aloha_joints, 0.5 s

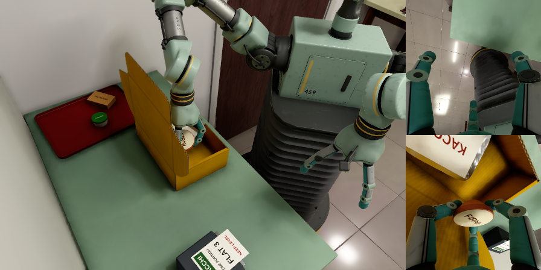R joints -9 132 -5 123 -77 58 133, 372 -405 122, 14 3 -99, 51 85 10, 48, tips 0 -32 145, 27 16 145, -28 16 145. L joints 114 12 -90 91 -105 116 -49, 452 -3 207, 0 0 -100, 0 -100 0, 142, tips 0 82 147, 71 -41 147, -71 -41 147. Torso joints 217. Base. Camera 927 -268 768, -68 -10 -73, -19 98 4
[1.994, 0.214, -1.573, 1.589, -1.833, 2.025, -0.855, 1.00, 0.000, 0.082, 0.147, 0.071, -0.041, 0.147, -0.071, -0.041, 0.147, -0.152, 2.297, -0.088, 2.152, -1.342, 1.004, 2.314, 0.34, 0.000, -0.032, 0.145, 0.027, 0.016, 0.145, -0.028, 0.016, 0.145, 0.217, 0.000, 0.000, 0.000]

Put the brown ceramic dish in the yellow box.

[1.994, 0.214, -1.574, 1.587, -1.833, 2.024, -0.857, 1.00, 0.000, 0.082, 0.147, 0.071, -0.041, 0.147, -0.071, -0.041, 0.147, -0.215, 2.283, -0.092, 2.167, -1.391, 0.932, 2.384, 0.23, 0.000, -0.024, 0.143, 0.017, 0.010, 0.142, -0.017, 0.009, 0.141, 0.217, 0.000, 0.000, 0.000]
